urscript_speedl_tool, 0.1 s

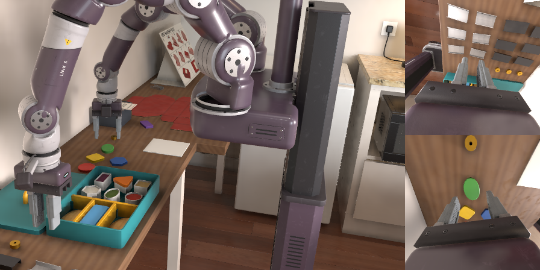R -287 609 1504, 1 100 -1, 99 -1 12, 63. L -279 521 813, 1 100 0, -98 1 21, 24. Base. Camera 669, 2 37 93, 100 -6 0

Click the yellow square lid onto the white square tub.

speedl(in_tool([0.004, -0.003, 0.032, 0.00, -0.08, -0.07]), a=5) # right
rq_move(85) # right
speedl(in_tool([0.000, 0.000, 0.000, 0.00, 0.00, 0.00]), a=5) # left
rq_move(190) # left
set_base([0.000, 0.000, 0.00])
